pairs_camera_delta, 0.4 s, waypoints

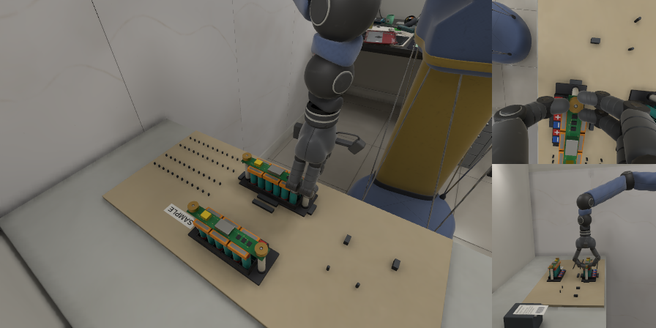R 149 48 578, 6 73 68, -56 58 -59, 12, tips 0 -18 158, 15 14 160, -15 17 160. Base. Camera 529, -5 -74 -67

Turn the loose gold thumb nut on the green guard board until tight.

position x=+0 y=+0 z=+0 rotation rx=+0.0 ry=+0.2 rz=+0.2 grip=+14 thumb thumb_x=+0 thumb_y=-10 thumb_z=+0 index index_x=+0 index_y=+10 index_z=+0 middle middle_x=+0 middle_y=+10 middle_z=+0 | base forward=+0 left=+0 turn_left=+0.0
